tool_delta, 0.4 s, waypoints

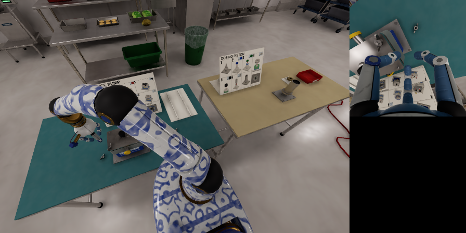R -411 617 303, 1 100 0, -82 1 58, 33, tips 0 -25 146, 21 12 146, -20 12 146. Base. Head -20 54. Camera 809, 0 81 58, 100 0 0

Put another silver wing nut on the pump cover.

R561517637499500460501t500500499i501501500m499501500 B500500500
